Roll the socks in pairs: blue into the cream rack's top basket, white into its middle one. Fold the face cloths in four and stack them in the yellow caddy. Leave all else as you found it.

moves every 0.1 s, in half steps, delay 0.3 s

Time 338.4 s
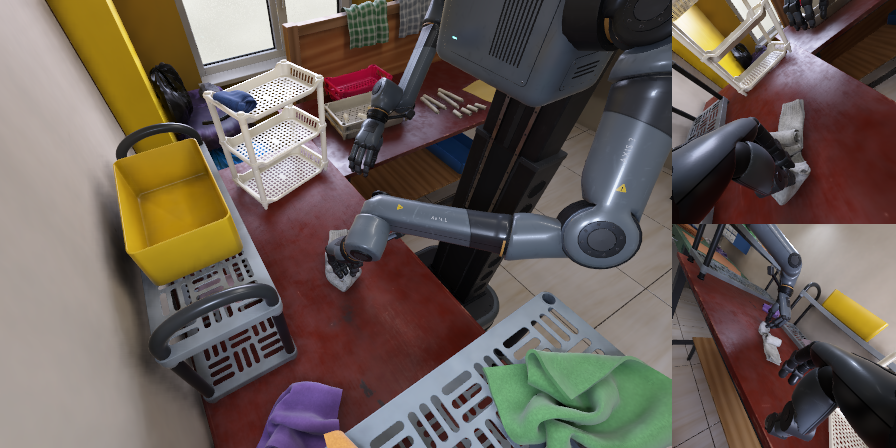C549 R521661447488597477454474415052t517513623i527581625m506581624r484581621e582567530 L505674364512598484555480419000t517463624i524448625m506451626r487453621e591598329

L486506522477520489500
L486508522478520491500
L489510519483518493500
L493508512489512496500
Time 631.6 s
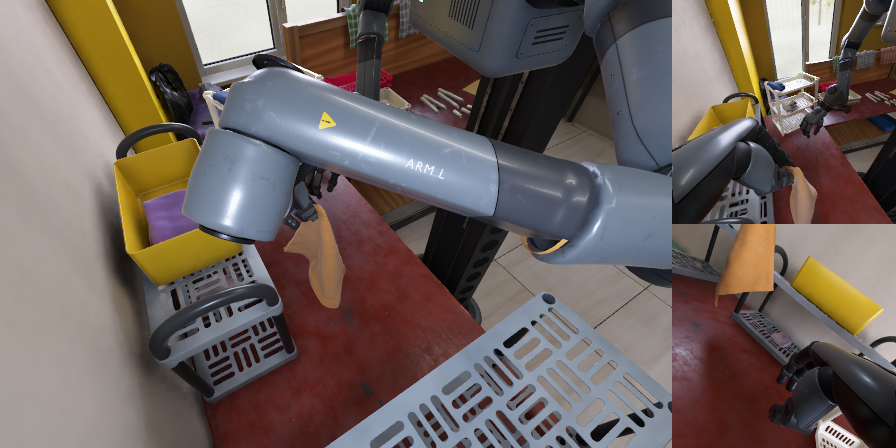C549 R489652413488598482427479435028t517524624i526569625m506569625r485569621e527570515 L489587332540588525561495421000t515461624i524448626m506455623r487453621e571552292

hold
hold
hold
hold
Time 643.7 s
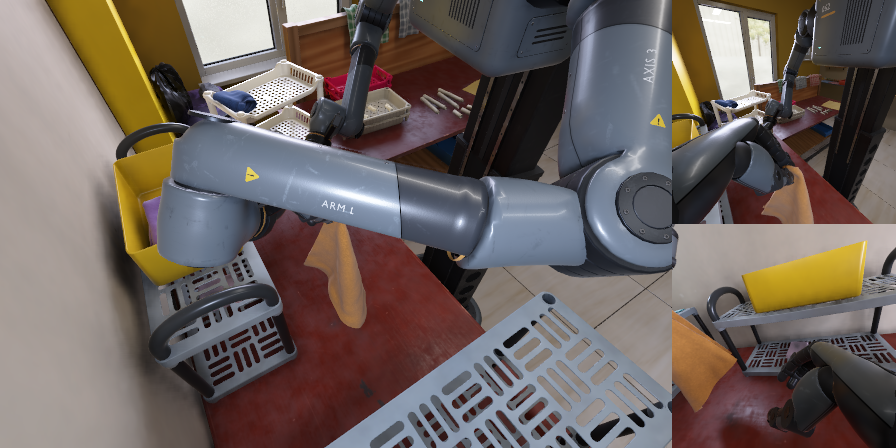C549 R485640387532565431407507463037t517520624i526574625m506574625r485574621e526578506 L496591335557580519519509402000t515461624i524448626m506455623r487453621e558554296

R499496476472508489500 L505500502501508497500
R499496476473508491500 L504500500502506499500e497486495
R499496480479506493500 Le495484494
R500498487485504496500 L502500499502502499500
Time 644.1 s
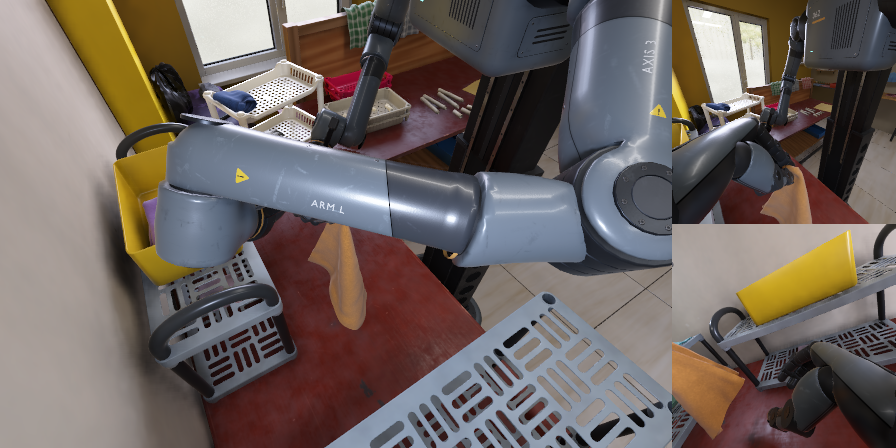C549 R485637381532546417406508468037t517520624i526574625m506574625r485574621e535583500 L497591334559579517513511402000t515461624i524448626m506455623r487453621e556552295

R500498491492502497500
R501500497497502499500
hold
hold
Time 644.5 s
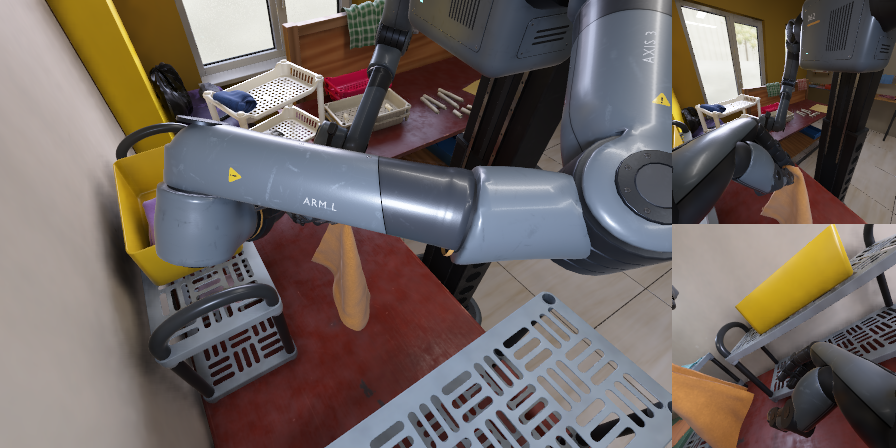C549 R485636376530530409405508471037t517520624i526574625m506574625r485574621e540587494 L498591334560578516510513401000t515461624i524448626m506455623r487453621e555549294

hold
hold
hold
hold
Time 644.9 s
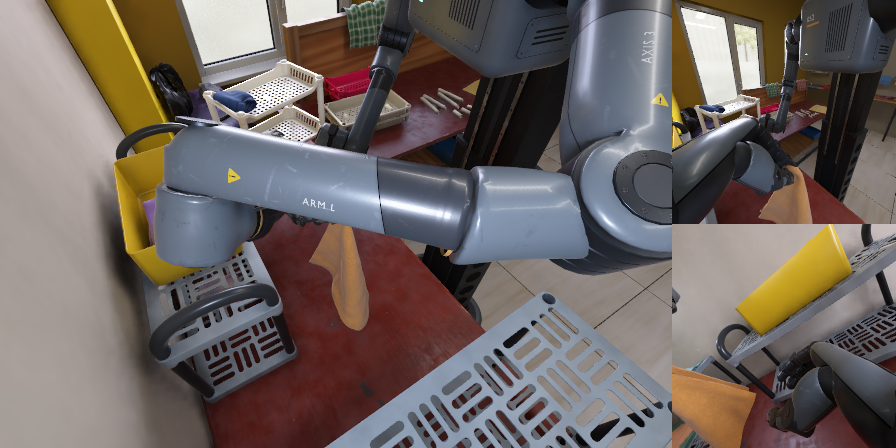C549 R485636376530529409405508472037t517520624i526574625m506574625r485574621e540587494 L498591334560578516510513401000t515461624i524448626m506455623r487453621e555549294

hold
R498502492500498500500t500503500i500498500m500497500r500498500
R495504480500496500500t500505500i500495500m500495500r500496500
R491504469503494501500t500501500i500498500m500499500r500495500
R489508463504490500500t500505499i500498499m500499499
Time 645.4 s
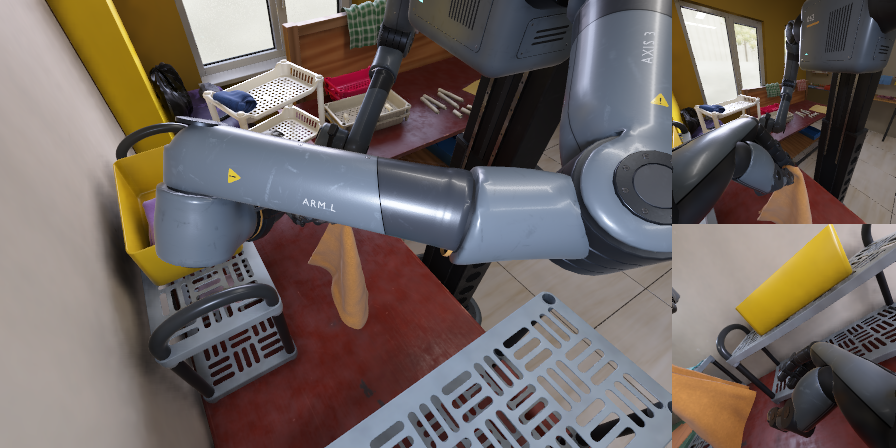C549 R485636376530529409405508471037t517520624i526574625m506574625r485574621e540588493 L498591334560578516510513401000t515461624i524448626m506455623r487453621e555549294

R489506459503488501500t500501500i500498500m500499500r500499500
R490508458504488503500t500505499i500497499m500497499
R497508457505486502500t501511498i499494499m500496499
R501508457505484502500t501517496i499491498m500494499
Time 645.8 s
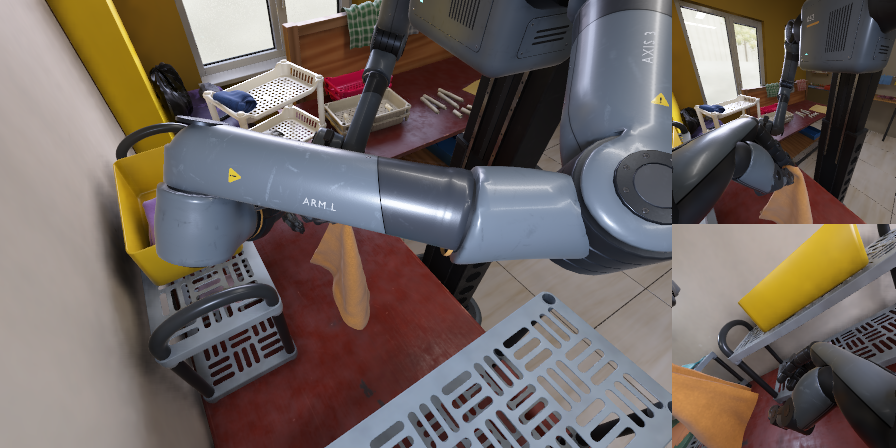C549 R483637370534530411406509467031t517523623i526571624m506571625r485570621e534588490 L498591334560578516510513401000t515461624i524448626m506455623r487453621e555549294

R506506462506482504500t500497501i500501501m500501501
R507506465506482504500
R506506471508482503500
R507506474506482504500m500501500
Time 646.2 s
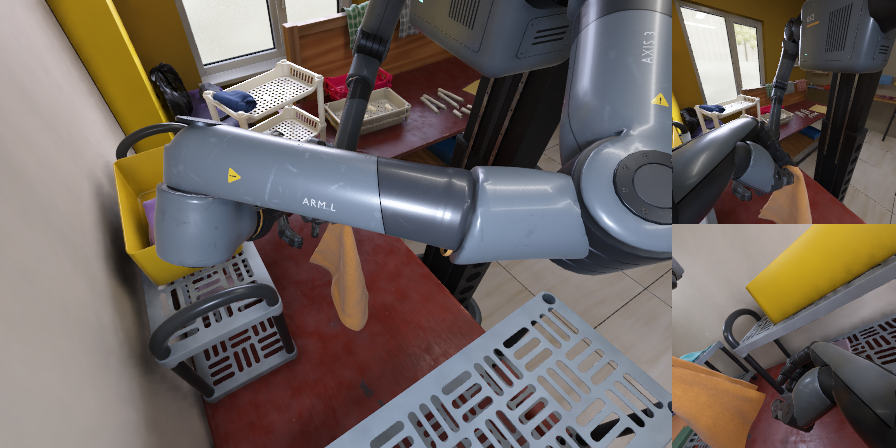C549 R483639360544534417411508456011t518536621i525563623m506566624r485570621e519588483 L498591334560578516510512401000t515461624i524448626m506455623r487453621e555549294

R505504482506484504500t500498500i500501500
R503504487505488502500
R501502493
hold
